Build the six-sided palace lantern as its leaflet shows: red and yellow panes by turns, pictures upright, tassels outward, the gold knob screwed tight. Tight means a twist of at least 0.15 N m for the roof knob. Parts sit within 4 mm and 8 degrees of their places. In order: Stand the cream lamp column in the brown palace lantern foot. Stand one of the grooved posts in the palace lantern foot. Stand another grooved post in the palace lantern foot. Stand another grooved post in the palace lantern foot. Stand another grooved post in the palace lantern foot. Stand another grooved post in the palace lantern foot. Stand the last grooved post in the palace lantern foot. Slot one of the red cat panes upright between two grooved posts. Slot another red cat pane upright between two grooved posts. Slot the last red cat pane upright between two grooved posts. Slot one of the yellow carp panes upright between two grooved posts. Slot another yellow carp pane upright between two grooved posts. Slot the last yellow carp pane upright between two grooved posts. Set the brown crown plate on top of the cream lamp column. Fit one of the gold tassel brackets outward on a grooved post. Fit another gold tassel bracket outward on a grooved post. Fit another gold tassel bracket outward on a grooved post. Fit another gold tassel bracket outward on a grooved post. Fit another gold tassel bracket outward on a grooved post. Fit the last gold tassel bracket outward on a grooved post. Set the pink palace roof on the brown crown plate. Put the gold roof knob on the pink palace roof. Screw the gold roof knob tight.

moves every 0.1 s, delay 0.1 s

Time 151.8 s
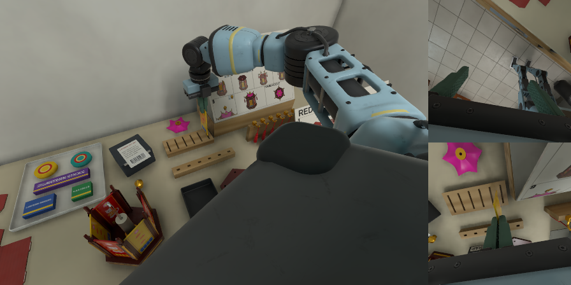C547 R489610396503600502588497548002e550543352 L393565195500600500571500571110e398541125 E455546

R475477454499484501500
R473479451499483500500e495487499
R473478450499483500500e490487499
R473478450499482500500e488487498
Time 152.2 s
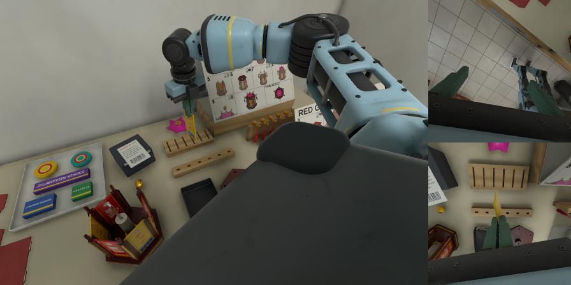C547 R478600376502600502574497567002e551537352 L393565195500600500571500571110e398541125 E455546

R474479451499482500500e485488498
R473478451499483501500e481487497
R473479450498483500500
R473477451499483500500
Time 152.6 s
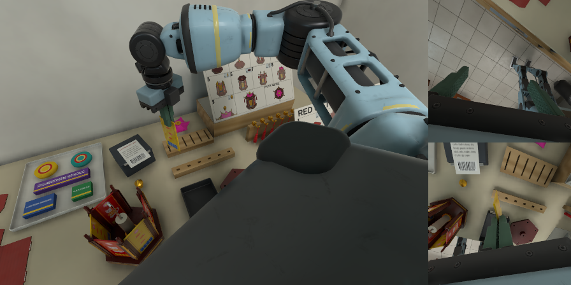C547 R466591354500600502553498584002e544532351 L393565195500600500571500571110e398541125 E455546

R473480451499483500500
R473478451499483501500e471487492
R474478451499483501500e468484489
R476480455499484500500e469487488
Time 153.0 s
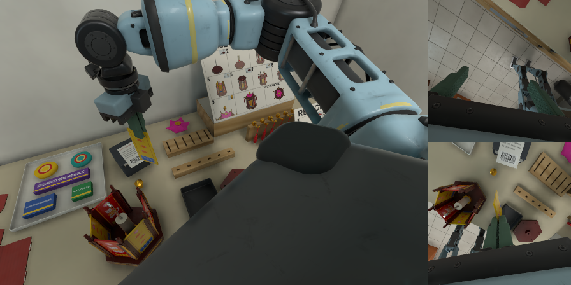C547 R454581332500600501529499596002e532527348 L393565195500600500571500571110e398541125 E455546

R478482460499486500500e470490487
R483490469499489500500e478494490
R488499479500493501500
R494507489500496500500
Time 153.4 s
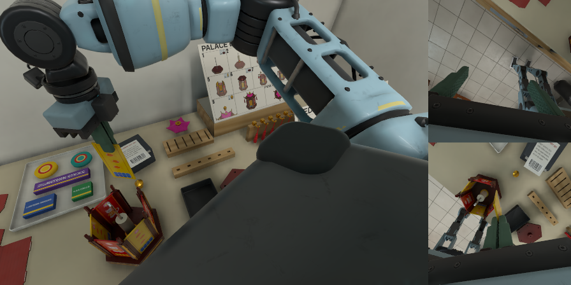C547 R446575316500600500510500599002e520522343 L393565195500600500571500571110e398541125 E455546

R498510496
R500508500
R500503501
hold
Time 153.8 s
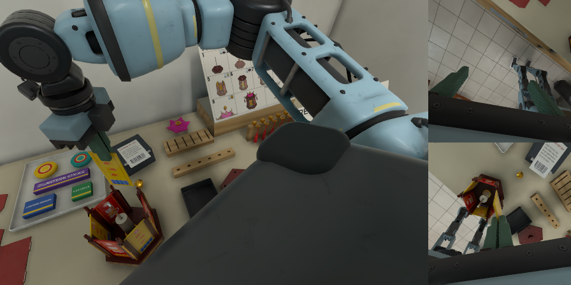C547 R445578314500600500508500600002e517523342 L393565195500600500571500571110e398541125 E455546

hold
R501505500
R501511500
R501516501
R500517501
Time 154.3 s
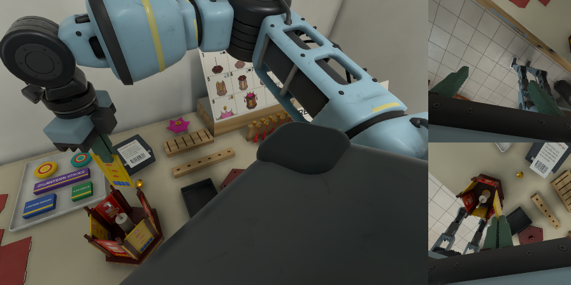C547 R445580314500600500508500600002e517525342 L393565195500600500571500571110e398541125 E455546

R500516500
R500512499
R500508500500500501500
R500507500
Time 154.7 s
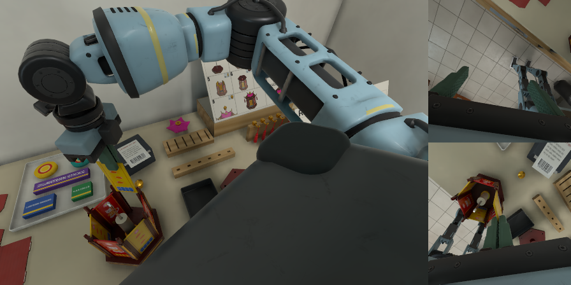C547 R445587314500600500508500600002e517528343 L393565195500600500571500571110e398541125 E455546

hold
hold
hold
hold
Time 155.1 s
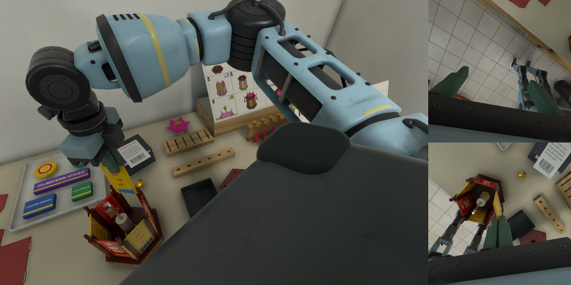C547 R445589314499600500508500600002e517529343 L393565195500600500571500571110e398541125 E455546

R500505500
R500512500e499503500
R501521500e499507501
R501527500e498512501
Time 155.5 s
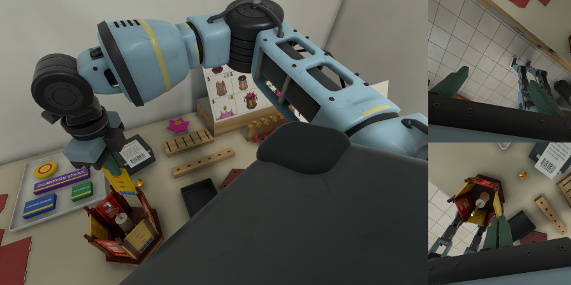C547 R445593314499600500508500600002e517530343 L393565195500600500571500571110e398541125 E455546

R501530500e498515501
R500529500e498514501
R500531500e497516501
R501530500e497516500
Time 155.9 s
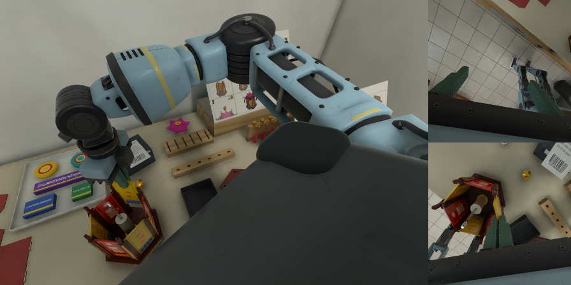C547 R445606314499600500508500600002e516536344 L393565195500600500571500571110e398541125 E455546

R500525500e498513500
R501523500e497512499
R501518500
R501509500
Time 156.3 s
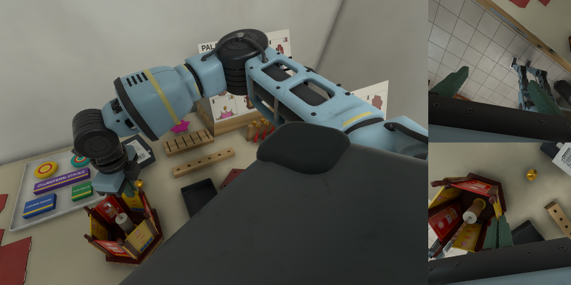C547 R445617314499600500508500600002e515542344 L393565195500600500571500571110e398541125 E455546

R501505500
hold
hold
hold
R500500500500500500500
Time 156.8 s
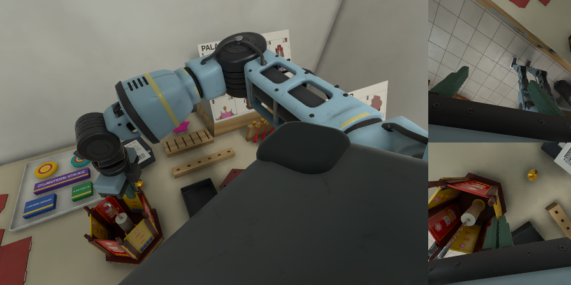C547 R445618314499600500508500600002e514544344 L393565195500600500571500571110e398541125 E455546

hold
hold
hold
R500500500500500500516
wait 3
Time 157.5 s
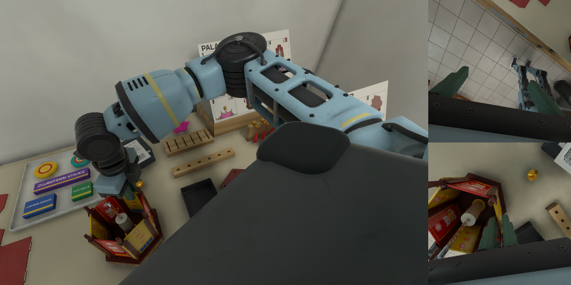C547 R445618314499600500508500600018e514544344 L393565195500600500571500571110e398541125 E455546

hold
hold
R500494500500500499500
R501487500
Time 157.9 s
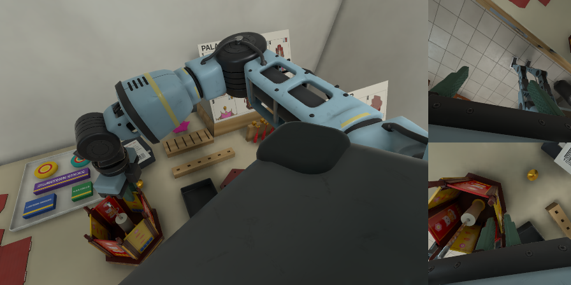C547 R445618314499600500508500600018e514544344 L393565195500600500571500571110e398541125 E455546

R503480500500501500500
R507477500500503500532
R518484500500506500500
R531496501499510500500
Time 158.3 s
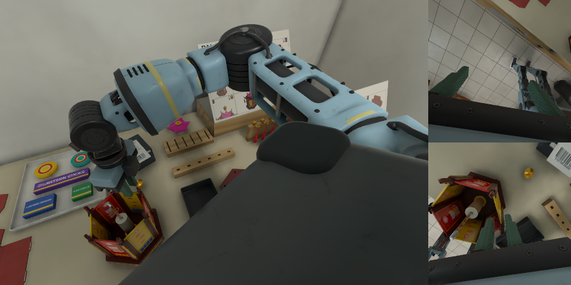C547 R447611314500600500510500599028e516540345 L393565195500600500571500571110e398541125 E455546

R544507503500514500500e537498513
R554514504500518500500e544501512
R558517505499520500500
R558517508499520500500
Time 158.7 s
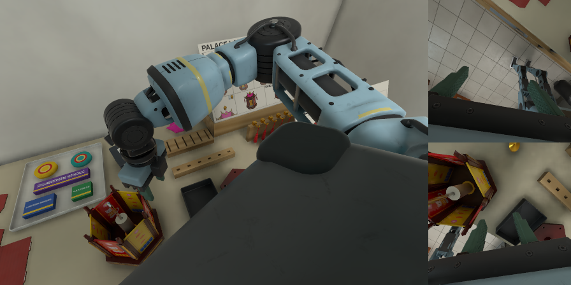C547 R465612315499600500530500595050e532539350 L393565195500600500571500571110e398541125 E455546

R558519512500520499500
R557518515500520499500
R556518518499520499500e564508493
R555518521500520500500e565507487
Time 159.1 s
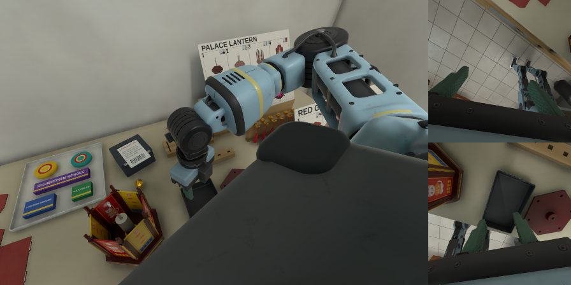C547 R491620321499600500558501581050e559544352 L393565195500600500571500571110e398541125 E455546

R553518525500520500500e563507481
R551517527500520499500
R546515526500518499500
R539514523500515500500
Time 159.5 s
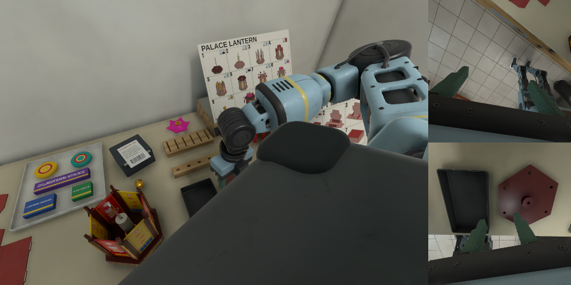C547 R514628332499600500580501559050e586547344 L393565195500600500571500571110e398541125 E455546

R527510518500510500500
R516506511500506499500
R507502505
R502500501500501500500
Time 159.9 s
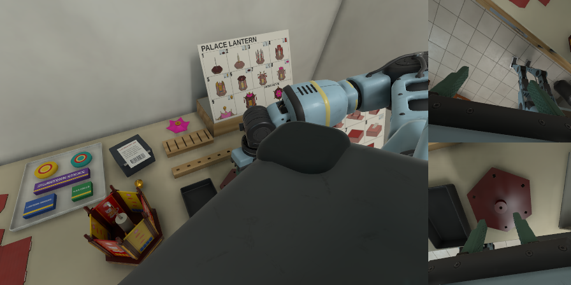C547 R527633340499600499589501545050e599548336 L393565195500600500571500571110e398541125 E455546

R500500500
hold
R500501500
R499506500
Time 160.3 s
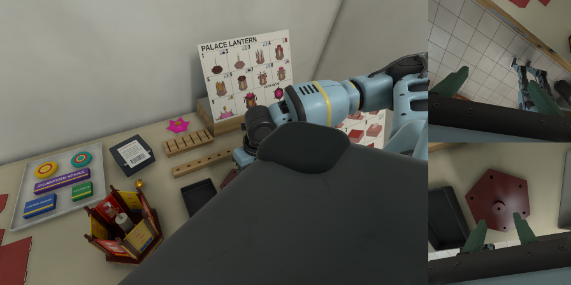C547 R528633340499600499590501544050e599548336 L393565195500600500571500571110e398541125 E455546

R499513500501500500500
R499519501
R499523502501499500500
R499524501
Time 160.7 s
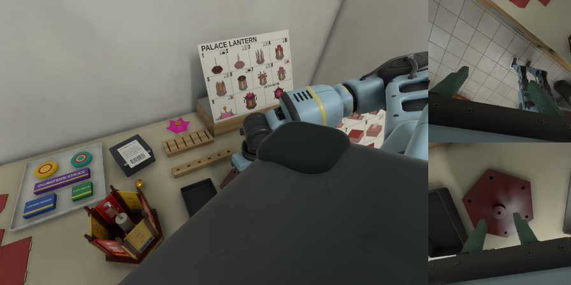C547 R527640340499600500590500545050e597549338 L393565195500600500571500571110e398541125 E455546

R500522501
R500518501
R500514500
R500508500
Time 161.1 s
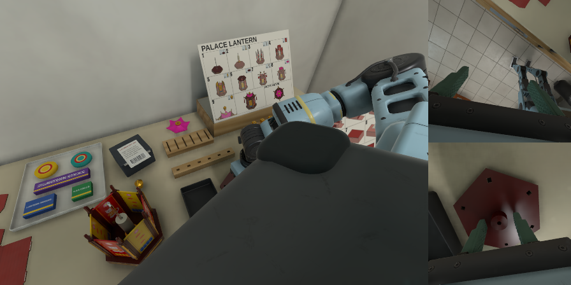C547 R527649341499600501589500545050e593552340 L393565195500600500571500571110e398541125 E455546

hold
hold
R500500499500500500460
R500500500500500500460
R500500500500499500460
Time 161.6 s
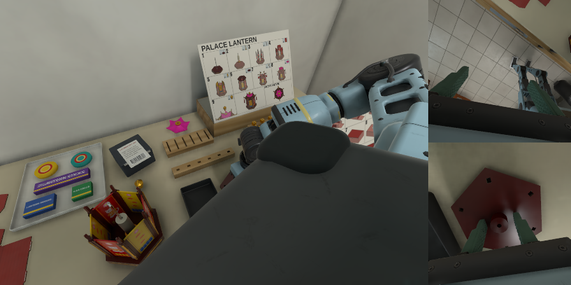C547 R527650340499600501589500545038e592552341 L393565195500600500571500571110e398541125 E455546

R500500500500500500469
hold
hold
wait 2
R500494500
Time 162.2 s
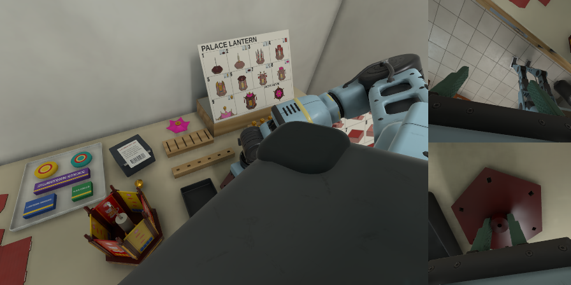C547 R527650340499600501589500545029e592552341 L393565195500600500571500571110e398541125 E455546

R500486500
R499473500
R497463498
R488460493
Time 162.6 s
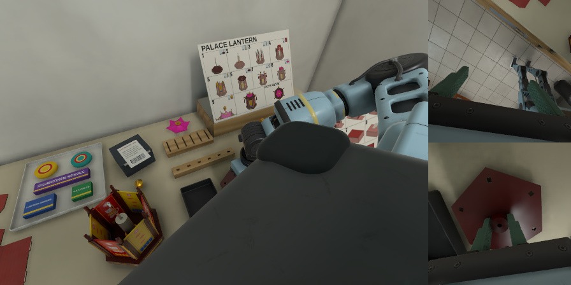C547 R527644340499600501589500545029e595551339 L393565195500600500571500571110e398541125 E455546

R477462488e489491508
R466466483
R459468480
R457469477500501500500
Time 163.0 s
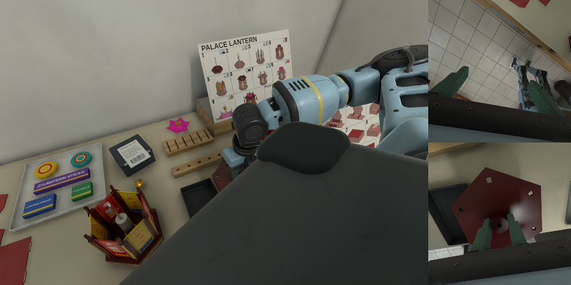C547 R518626335499600501589500545029e591547341 L393565195500600500571500571110e398541125 E455546

R457469476
R457469477e449483515
R456469477
R456469478499501500500
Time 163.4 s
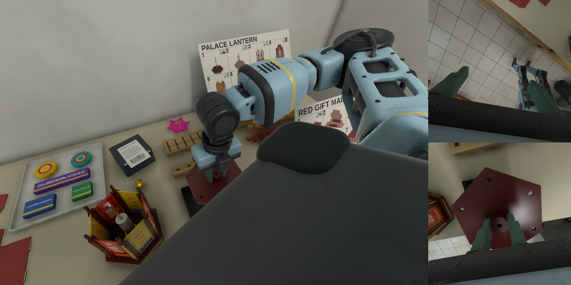C547 R499613325499600501590500544029e570541349 L393565195500600500571500571110e398541125 E455546

R457470477
R457469477e449480499
R459470479e453479495
R465474481500501501500
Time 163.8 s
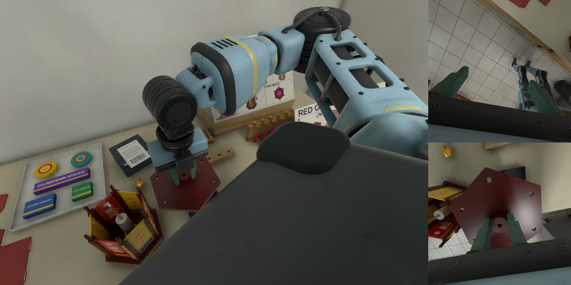C547 R480599314499600500590501543029e547533351 L393565195500600500571500571110e398541125 E455546

R472481485
R481492491
R489500495500500500500
R496507497
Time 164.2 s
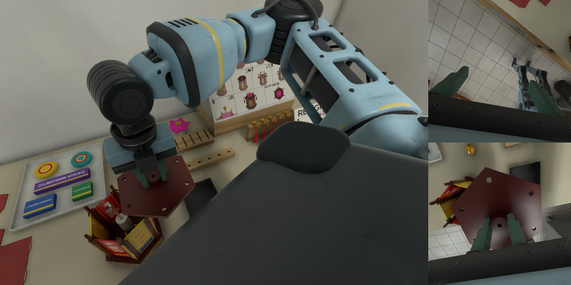C547 R467591308499600500591501542029e533528348 L393565195500600500571500571110e398541125 E455546

R499511499
R500508500
hold
hold
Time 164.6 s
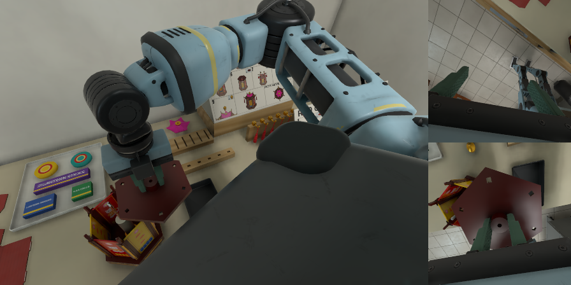C547 R466594307499600500591501542029e531530348 L393565195500600500571500571110e398541125 E455546

R493500498
R484500495
R472500491
R462500488e464497487
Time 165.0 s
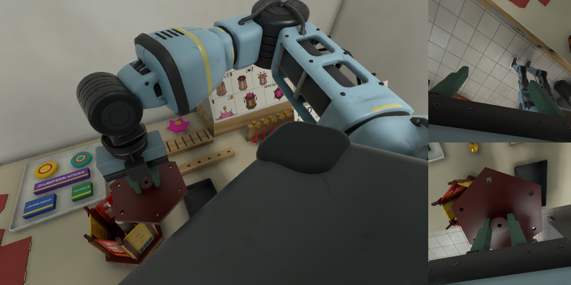C547 R462595306499600500591501542029e527530347 L393565195500600500571500571110e398541125 E455546

R459500487
R462499488
R473500491
R485503495
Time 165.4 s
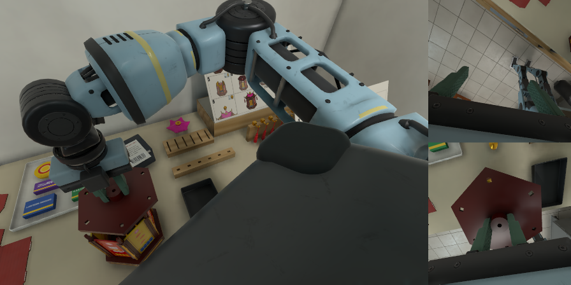C547 R446594300500600500590500543029e511530341 L393565195500600500571500571110e398541125 E455546

R494502499
R498500500
hold
hold
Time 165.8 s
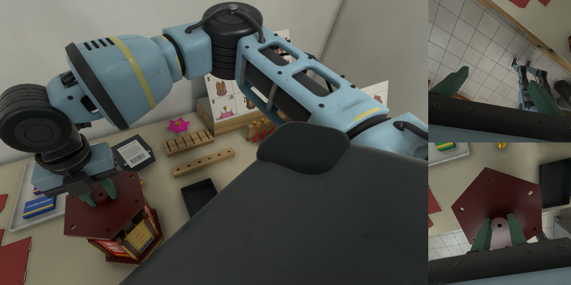C547 R441595299499600500591501543029e508531339 L393565195500600500571500571110e398541125 E455546

hold
R501502500
R501505500
R500506500
R500505500
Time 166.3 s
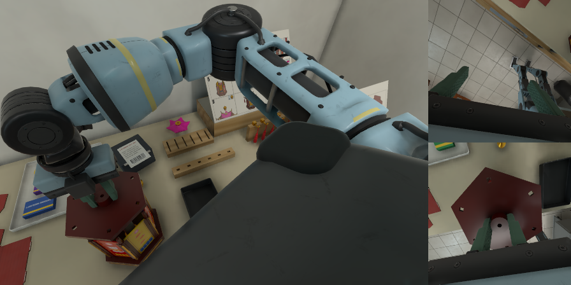C547 R442597299499600500591501543029e508531339 L393565195500600500571500571110e398541125 E455546

R500505500
R500505500
R500505500
R500505500
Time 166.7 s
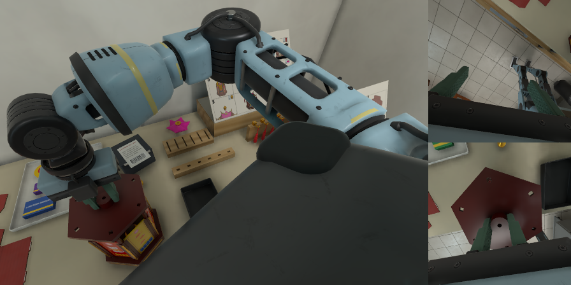C547 R442599299499600500591501543029e507533339 L393565195500600500571500571110e398541125 E455546

R500505500
R500505500
R500505500
R500505500
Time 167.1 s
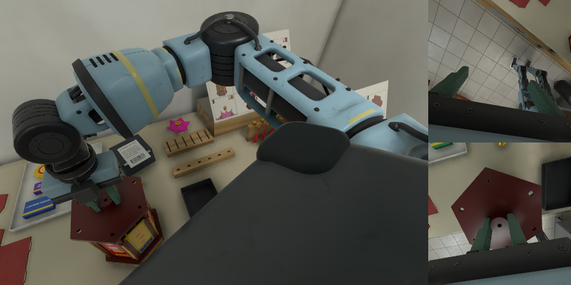C547 R442601299499600500591501542029e507534339 L393565195500600500571500571110e398541125 E455546

R500505500
R500505500
R500505500
R500505500
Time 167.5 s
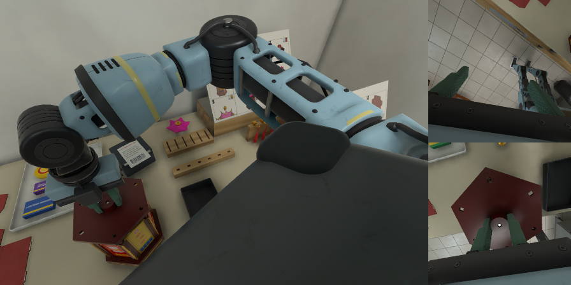C547 R441604299499600500591501542029e507536339 L393565195500600500571500571110e398541125 E455546

R500505500
R500505500e499499499
R500505500
R500504500
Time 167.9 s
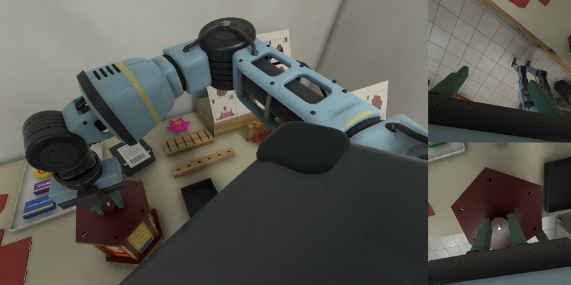C547 R441606299499600500591501542029e507536339 L393565195500600500571500571110e398541125 E455546

R500506500
R500505500
R500505499
R500505499
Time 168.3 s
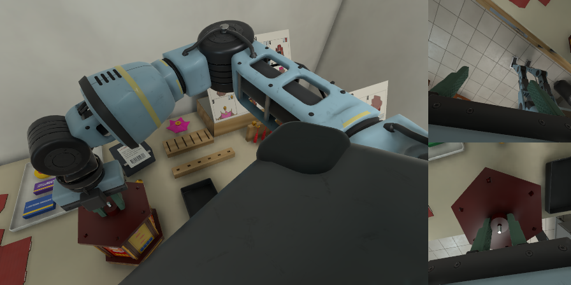C547 R441609299499600500591501542029e506537339 L393565195500600500571500571110e398541125 E455546

R500505500
R500505500
R500505500
R500505500
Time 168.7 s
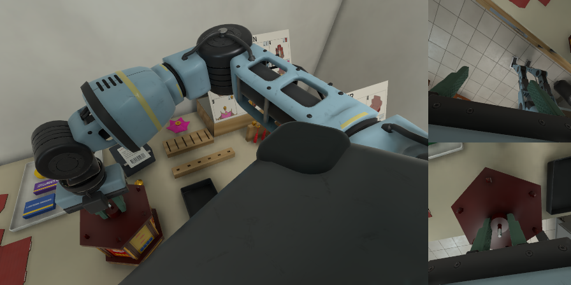C547 R441611299499600500591501542029e506539339 L393565195500600500571500571110e398541125 E455546

R500504500
R500500500
hold
hold
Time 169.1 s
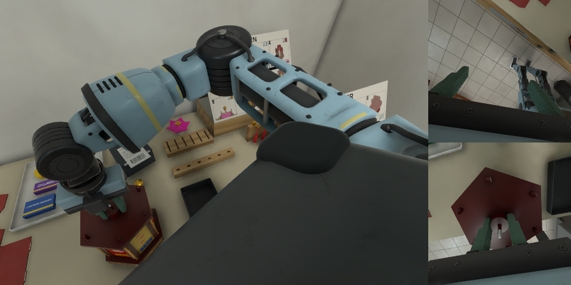C547 R441611299499600500591501542029e506539339 L393565195500600500571500571110e398541125 E455546

hold
hold
hold
R500500500500500500514
R500500500500500500511
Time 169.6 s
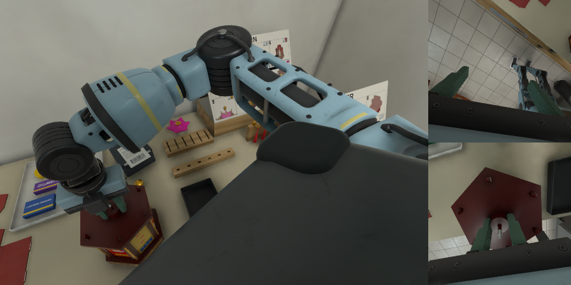C547 R441611299499600500591501542029e506539339 L393565195500600500571500571110e398541125 E455546

hold
hold
hold
hold
R500493500
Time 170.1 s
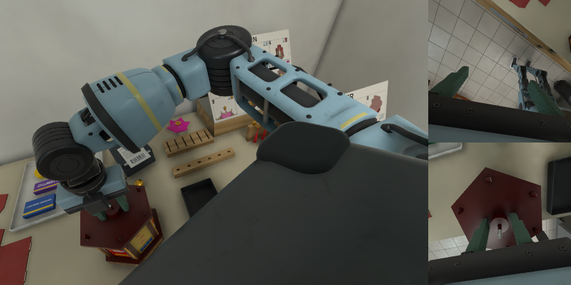C547 R441611299499600500591501542040e506539339 L393565195500600500571500571110e398541125 E455546

R501485500
R500479500
R500475500
R500473501
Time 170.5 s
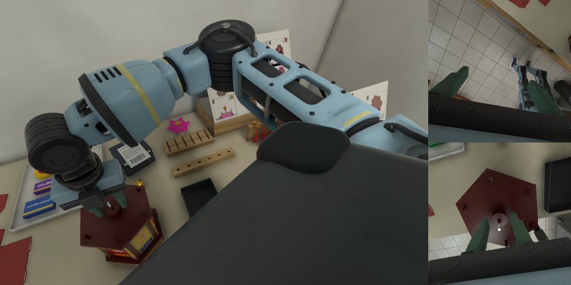C547 R441606299499600500591501543040e507537339 L393565195500600500571500571110e398541125 E455546

R502475502500498500487
R508484508500493500500
R516493516500486500500e520495510
R526503526500477499500e530500515
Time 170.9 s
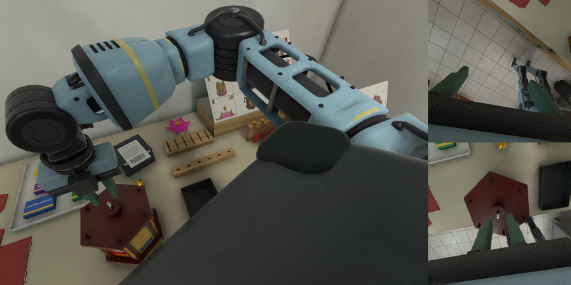C547 R444595302499600500587501549027e512532342 L393565195500600500571500571110e398541125 E455546

R534509535500469499500e541506519
R540512540499464499500e550510520
R543512543499461500500e554510517
R544513544500460500500e554509512
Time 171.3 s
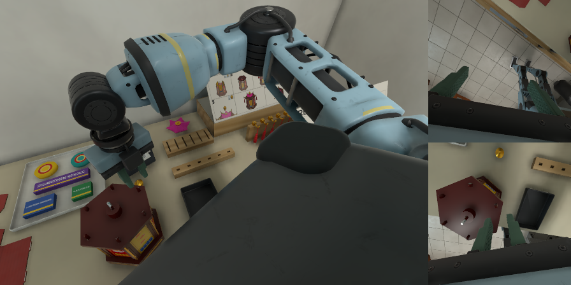C547 R457598315499600499560501580027e527534348 L393565195500600500571500571110e398541125 E455546

R544513543500460499500
R543511543501460499500
R543513543501460499500
R542512543500461499500
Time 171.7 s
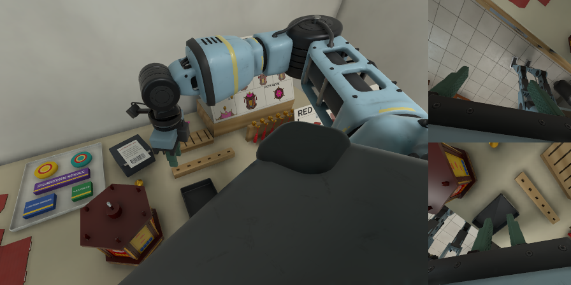C547 R476604335500600500503500600027e551539352 L393565195500600500571500571110e398541125 E455546

R541512543500462499500e543505494
R541512542501462500500e540504492
R541512542501462500500e537505491
R540512541501462500500e533506490
